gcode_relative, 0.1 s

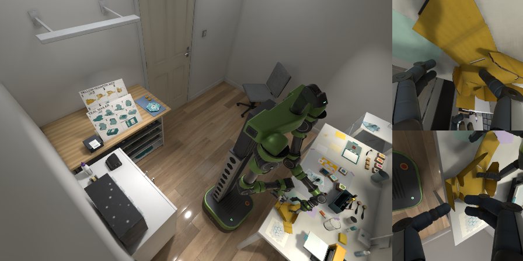R 309 63 851, 46 5 -88, 88 11 47, 22, tips 0 -20 129, 12 19 131, -12 19 131. L 413 150 783, -49 -13 -86, 40 -91 -9, 81, tips 0 49 145, 12 -48 147, -12 -48 147. Base. Camera 182 -910 2278, -44 48 -76, 65 75 10

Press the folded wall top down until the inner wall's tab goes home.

T1 G91 G1 X-3.8 Y-0.3 Z0.5 A0.1 B-1.1 C0.0 S32.2
T2 G91 G1 X0.0 Y0.0 Z0.0 A0.0 B0.0 C0.0 S83.8
